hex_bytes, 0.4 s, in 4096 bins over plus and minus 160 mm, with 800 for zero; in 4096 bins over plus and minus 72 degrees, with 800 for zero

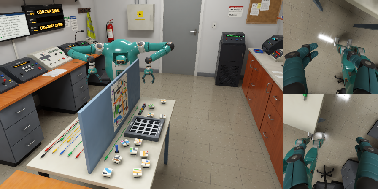R -511 775 1961, 0 100 0, -99 0 -16, 126, tips 0 -75 146, 12 74 147, -12 74 147. L 60 802 2001, 0 100 1, -100 1 -6, 68, tips 0 43 146, 12 -42 147, -12 -42 147. Base. Camera 910, -1 43 90, 100 1 0

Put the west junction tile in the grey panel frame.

8008008008008008000008008008008008008008008008008008008008008008007558008008008008008008008008007D84958E9
